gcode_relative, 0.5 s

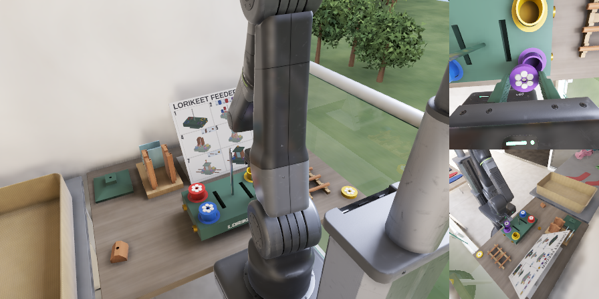R 294 -98 143, 0 1 -100, 0 -100 -1, 50. Base. Camera -294 258 738, 76 -31 -57, -41 -91 -6

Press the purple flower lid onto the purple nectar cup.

G91 G1 X5.3 Y-13.6 Z-6.8 A0.0 B0.0 C0.0 S39.9
